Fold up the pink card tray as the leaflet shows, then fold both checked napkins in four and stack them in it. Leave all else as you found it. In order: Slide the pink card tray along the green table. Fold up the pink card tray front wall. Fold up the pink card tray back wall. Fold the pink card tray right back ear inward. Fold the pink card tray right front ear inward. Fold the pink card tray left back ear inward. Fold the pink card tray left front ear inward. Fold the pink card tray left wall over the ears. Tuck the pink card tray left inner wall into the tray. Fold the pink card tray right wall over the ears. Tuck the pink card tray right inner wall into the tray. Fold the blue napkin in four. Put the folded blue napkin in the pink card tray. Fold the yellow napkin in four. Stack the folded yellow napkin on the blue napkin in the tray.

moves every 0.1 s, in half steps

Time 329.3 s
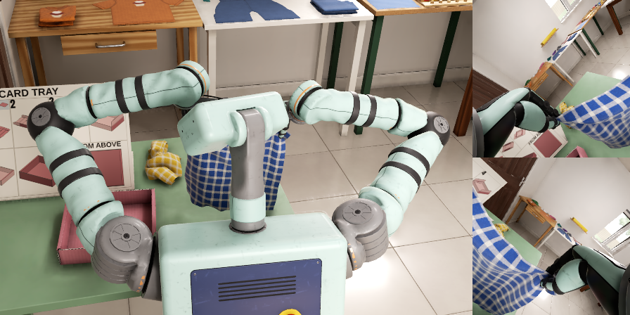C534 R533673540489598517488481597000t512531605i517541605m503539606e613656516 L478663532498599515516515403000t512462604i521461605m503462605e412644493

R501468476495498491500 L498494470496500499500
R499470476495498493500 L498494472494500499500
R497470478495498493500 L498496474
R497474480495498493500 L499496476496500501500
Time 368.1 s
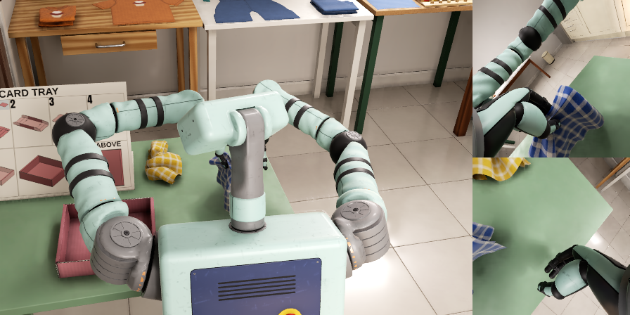C534 R526724574513570430488571569018t513524605i518555605m503554606e575683535 L502706549501600500401501484001t513466602i517452604m503453604e420657504

hold
hold
hold
hold
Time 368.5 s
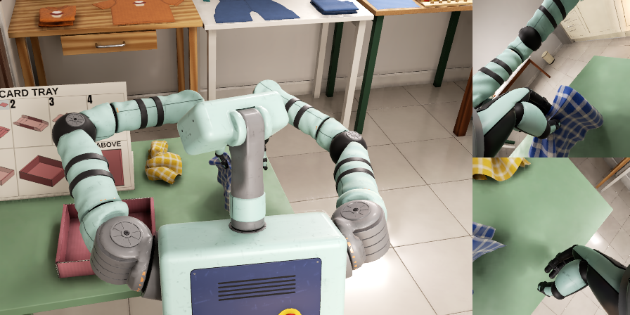C534 R526724574513570430488571569018t513524605i518555605m503554606e575683535 L502706549501600500401501484001t513466602i517452604m503453604e420657504

hold
hold
hold
hold
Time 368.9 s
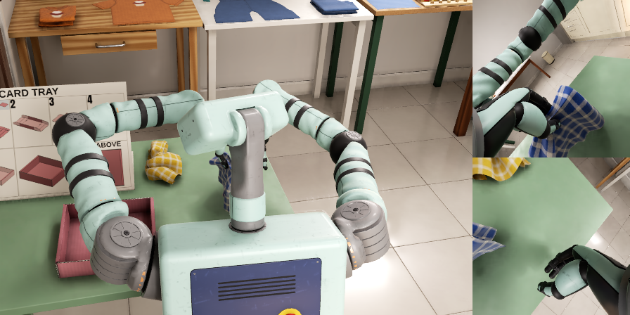C534 R527724574513570430488571569018t513524605i518555605m503554606e575683535 L502706549501600500401501484001t513466602i517452604m503453604e420657504

hold
hold
hold
hold
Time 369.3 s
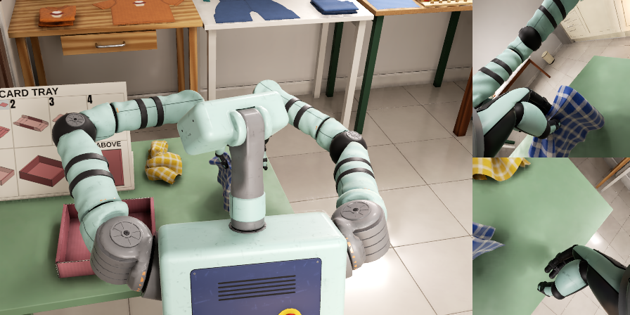C534 R527724574513570430488571569018t513524605i518555605m503554606e575683535 L502706549501600500401501484001t513466602i517452604m503453604e420657504

hold
hold
hold
hold
L486486490499492504500
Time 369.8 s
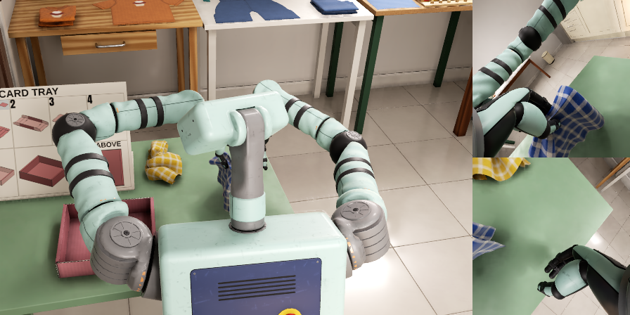C534 R527724574513570430488571569018t513524605i518555605m503554606e575683535 L502706548500600500402500483001t513466602i517452604m503453604e420657504

L473476483499482506500
L469474480499480506500
L469474478499482506500
L469476480497482506500
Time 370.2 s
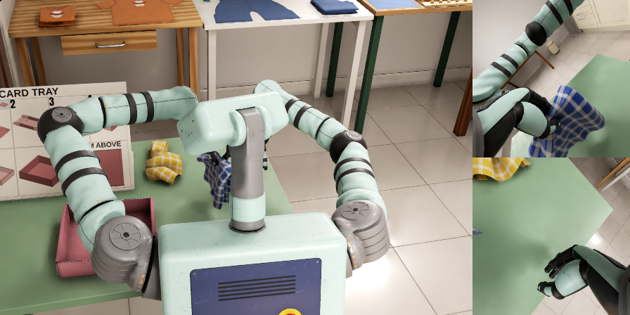C534 R526724574513570430488571569018t513524605i518555605m503554606e575683535 L494701544496600499405496468001t512466602i517452604m503453604e415650498

L469478480497482506500e486470474
L469480480497480506500
L469482478497480505500
L469486478497480505500
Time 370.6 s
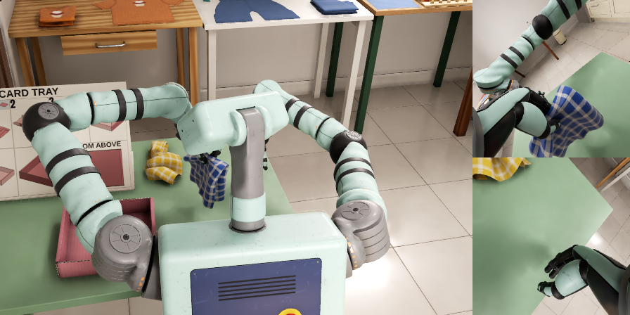C534 R527724574513570430488571569018t513524605i518555605m503554606e575683535 L487697540493600496411491454001t512466602i517452604m503453604e411643491

L469488478497480506500
L469488478497480506500
L469490478495478507500
L468492476495478507500
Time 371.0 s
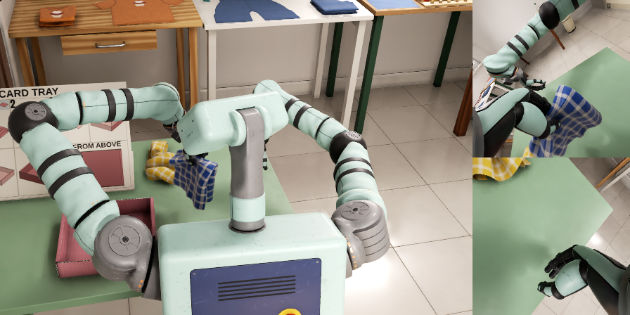C534 R526724574513570430488571569018t513524605i518555605m503554606e575683535 L480695536489599491421486441001t512466602i517453604m503453604e407639485

L468492476495478507500
L466492476495476507500
L466492474495476507500
L468492474493476507500
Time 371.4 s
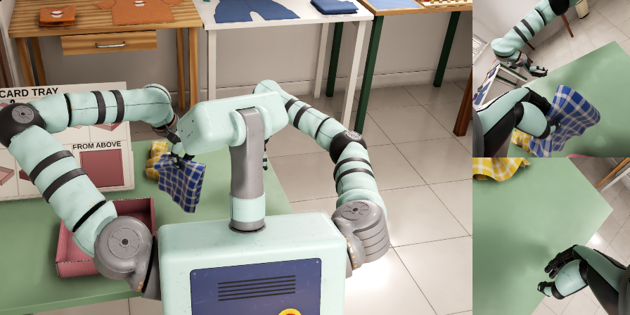C534 R526724574513570430488571569018t513524605i518555605m503554606e575683535 L472694530487598485434480428001t512466602i517453604m503453604e403637478

L468492474493476507500e495486477
L468494474493476507500e492488475
L468494474493478505500e491492477
L468494474493478505500
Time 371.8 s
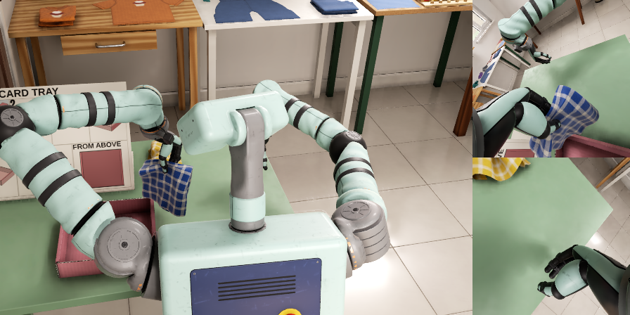C534 R526724574513570430488571569018t513524605i518555605m503554606e575683535 L464693525486597478449474418001t512466602i517453604m503453604e401634471

L470494472493476505500
L470496472493478505500
L470496472491478505500
L470496474491478505500
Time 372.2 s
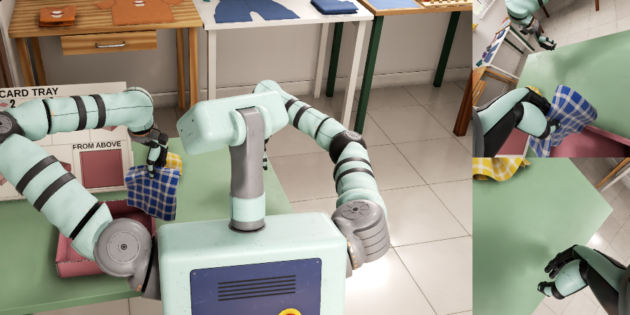C534 R526724574513570430488571569018t513524605i518555605m503554606e575683534 L457693519488594469465467412001t512466602i517453604m503453604e398634465

L470496472492480503500e484516484
L470496470492482503500e481520482
L472498470490480503500
L472498470490480503500
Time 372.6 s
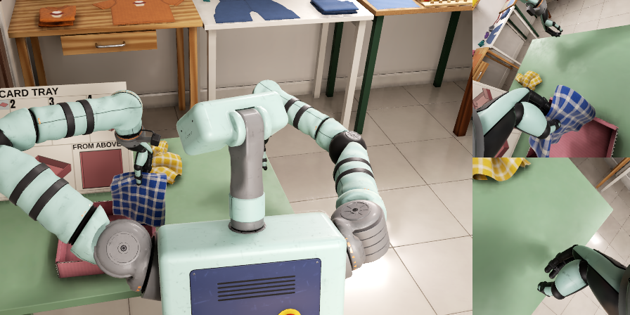C534 R526724574513570430488571569018t513524605i518555605m503554606e575683535 L450693512492592462480461410001t512466602i517453604m503453604e393637460

L474496469492482503500e483518482
L473498467490482501500
L471498468490482501500
L473498467490484501500
